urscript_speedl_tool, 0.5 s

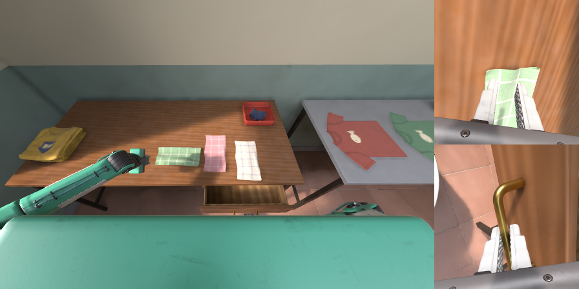R 148 844 131, 1 82 58, 0 -58 82, 10. L -365 673 380, 0 85 53, 0 -53 85, 22. Base. Head 0 54. Camera 1538, 0 81 58, 100 0 0

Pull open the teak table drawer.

speedl(in_tool([-0.001, -0.088, -0.060, 0.08, 0.00, 0.00]), a=5) # right
rq_move(243) # right
speedl(in_tool([0.000, 0.000, 0.000, 0.00, 0.00, 0.00]), a=5) # left
rq_move(204) # left
set_base([0.000, 0.000, 0.000])
set_head([0.00, 0.00])
